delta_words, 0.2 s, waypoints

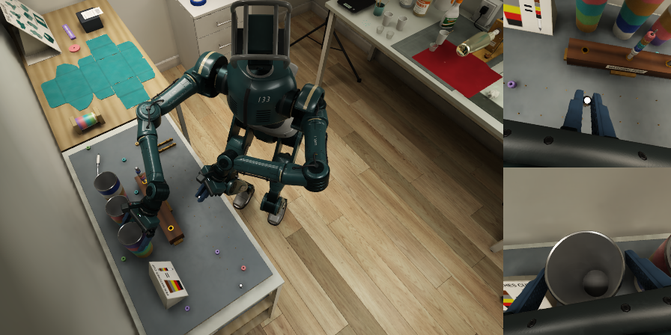R -429 1133 433, -53 70 -49, -68 0 73, 106. L -201 1124 585, -55 79 -27, -46 -2 89, 13. Base. Camera 1287, -1 84 54, 100 1 0

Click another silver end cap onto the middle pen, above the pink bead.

R up 19 near 1 tipaway 0 L up 1 near 1 close 13
